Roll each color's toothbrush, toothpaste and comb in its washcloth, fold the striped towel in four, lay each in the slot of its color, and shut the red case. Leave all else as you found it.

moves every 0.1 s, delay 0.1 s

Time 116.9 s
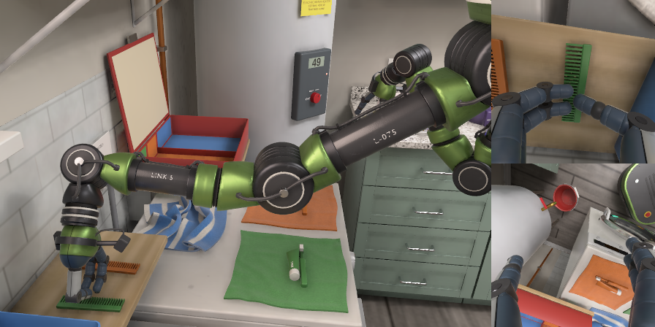C525 R595606564484598513531518407126t500425646i512574647m488574647e653622508 L427636406501600500492500400000t500508629i512493631m488493631e515581420

L500499500t500506500i500495500m500495500
Lt500508500i500492500m500492500
L500500500
L500500500500500501500t500508500i500492500m500492500
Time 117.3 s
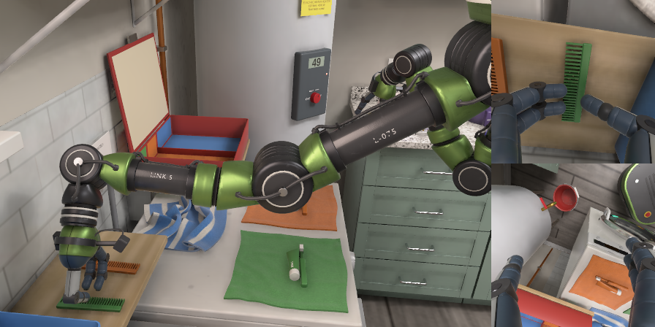C525 R595606564484598513531518407126t500425646i512574647m488574647e653622508 L427636406501600500492500400020t500519630i512482631m488483631e514581420

L500500500t500504500
L500500500t500504500i500495500m500495500
L500501500t500504500i500496500m500496500
L500501500
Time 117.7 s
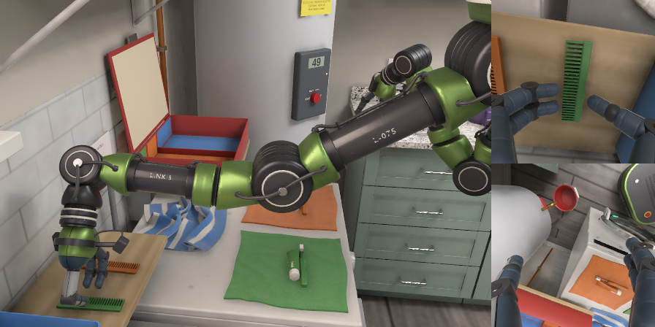C525 R595606564484598513531518407126t500425646i512574647m488574647e653622508 L426637406500600500492500400033t500526630i512476631m488476631e514580420

L500501500i500498500m500498500
L501501500
L501502500i500499500m500499500
L501503501
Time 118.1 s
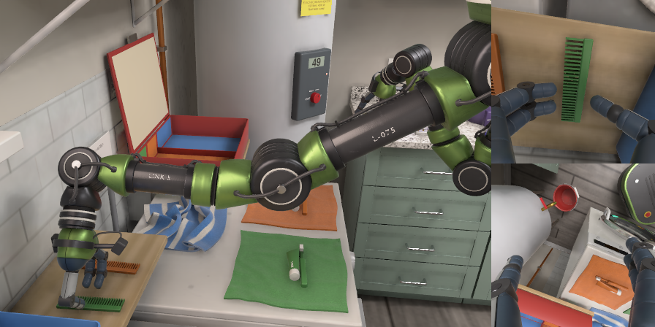C525 R595606564484598513531518407126t500425646i512574647m488574647e653622508 L426638406500600500492500400038t500528630i512473631m488473631e514580420

L501504501
L501504500
L501505500
L501505500
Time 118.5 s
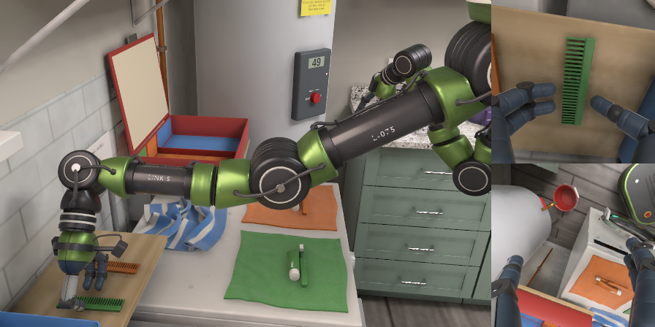C525 R595606564484598513531518407126t500425646i512574647m488574647e653622508 L425640406500600500492500400039t500528630i512473631m488473631e513579420

L501504500
hold
hold
L502499500
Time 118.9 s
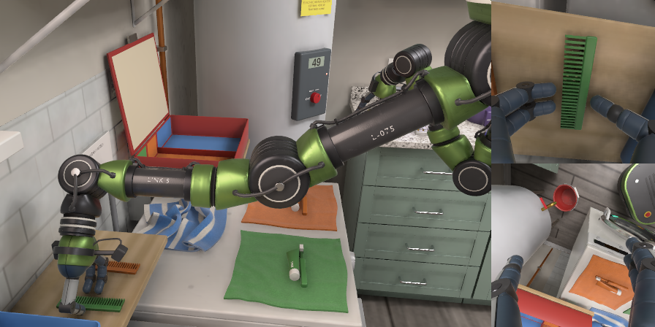C525 R595606564484598513531518407126t500425646i512574647m488574647e653622508 L425641406500600500492500400039t500528630i512473631m488473631e513578420

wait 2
Lt500495500i500505500m500505500
hold
L502499500t500495500i500505500m500505500
hold
